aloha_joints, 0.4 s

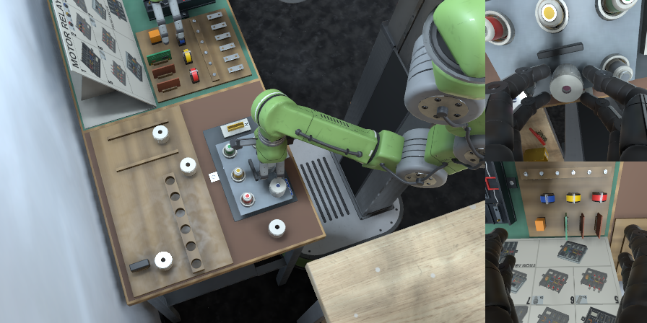R joints 22 -33 88 61 113 156 2, 415 -330 208, 0 0 -100, 0 100 0, 126, tips 18 -74 147, 18 74 147, -18 74 147, -18 -74 147. L joints -35 -42 49 97 132 131 -116, 287 56 65, 0 0 -100, -23 -97 0, 35, tips 19 26 146, 18 -26 146, -18 -27 146, -18 26 146. Torso joints 780. Base. Camera 513 488 1261, -13 -35 -93, -94 33 1
[-0.603, -0.732, 0.856, 1.688, 2.312, 2.279, -2.027, 0.28, 0.019, 0.026, 0.146, 0.018, -0.026, 0.146, -0.018, -0.027, 0.146, -0.018, 0.026, 0.146, 0.376, -0.571, 1.536, 1.059, 1.975, 2.718, 0.029, 1.00, 0.018, -0.074, 0.147, 0.018, 0.074, 0.147, -0.018, 0.074, 0.147, -0.018, -0.074, 0.147, 0.780, 0.000, 0.000, 0.000]

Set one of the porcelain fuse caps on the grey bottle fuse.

[-0.602, -0.751, 0.897, 1.698, 2.274, 2.336, -2.031, 0.27, 0.019, 0.025, 0.146, 0.018, -0.025, 0.146, -0.018, -0.024, 0.147, -0.018, 0.024, 0.147, 0.376, -0.571, 1.536, 1.059, 1.975, 2.718, 0.029, 1.00, 0.018, -0.074, 0.147, 0.018, 0.074, 0.147, -0.018, 0.074, 0.147, -0.018, -0.074, 0.147, 0.780, 0.000, 0.000, 0.000]
